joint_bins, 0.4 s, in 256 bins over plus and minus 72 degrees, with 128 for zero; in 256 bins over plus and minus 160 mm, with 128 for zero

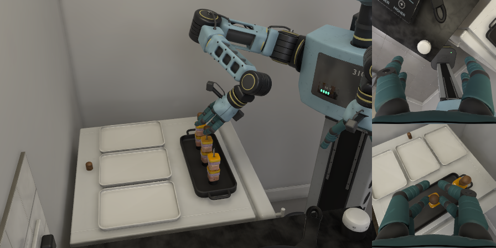R joints 115 51 -114 131 -107 109 49, 417 -282 162, 28 -60 -75, -90 -43 0, 14, tips 19 -15 131, 19 15 131, -19 17 132, -19 -16 131. L joints 119 48 -89 109 -64 104 -25, 399 164 283, 0 0 -100, 0 -100 0, 112, tips 19 66 131, 19 -66 131, -19 -66 131, -19 66 131. Torso joints 683. Base. Camera 1164 384 837, -59 -59 -56, -70 71 -1

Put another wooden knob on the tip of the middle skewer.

129 127 126 128 128 127 129 34 128 128 128 128 128 128 128 127 127 128 129 127 128 128 128 128 128 128 128 255 128 128 128 128 128 128 128 128 128 128 128 128 128 128 128 128
